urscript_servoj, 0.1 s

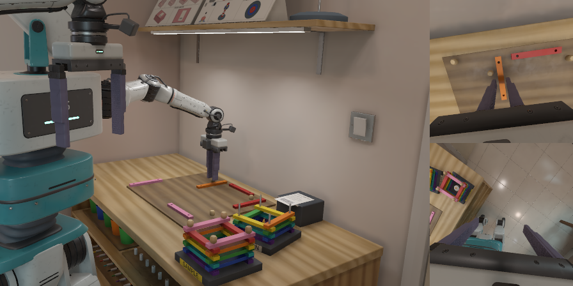R joints 137 31 -99 101 -47 98 -110, 356 -110 405, 0 0 -100, 0 -100 0, 128. L joints 81 109 -109 61 -73 68 12, 127 771 49, 0 0 -100, 90 -44 0, 27. Torso joints 385. Base. Camera 925 -667 572, -47 85 -23, 87 49 3
servoj([2.3961, 0.5351, -1.7360, 1.7624, -0.8280, 1.7033, -1.9231]) # right
rq_move(0) # right
servoj([1.4070, 1.8959, -1.9013, 1.0624, -1.2690, 1.1827, 0.2167]) # left
rq_move(201) # left
set_torso([0.385])
set_base([0.000, 0.000, 0.0000])

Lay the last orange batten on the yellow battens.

servoj([1.4055, 1.8947, -1.9119, 1.0687, -1.2698, 1.1670, 0.2190]) # left
